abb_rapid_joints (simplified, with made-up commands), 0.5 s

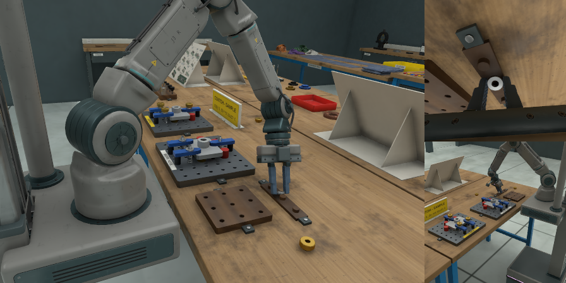R joints -23 40 -18 113 -19 41 -50, 491 -25 25, -13 -43 -89, 96 -29 -1, 24. Torso joints 542. Base. Camera 10 -590 460, 40 83 -39, 91 -42 3
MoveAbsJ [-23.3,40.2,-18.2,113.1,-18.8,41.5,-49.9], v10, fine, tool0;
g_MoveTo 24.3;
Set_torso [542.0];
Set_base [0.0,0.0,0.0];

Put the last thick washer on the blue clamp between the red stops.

MoveAbsJ [-24.0,31.8,-17.7,113.3,-18.6,48.8,-51.7], v150, fine, tool0;
g_MoveTo 0.5;
Set_base [0.0,0.1,0.0];
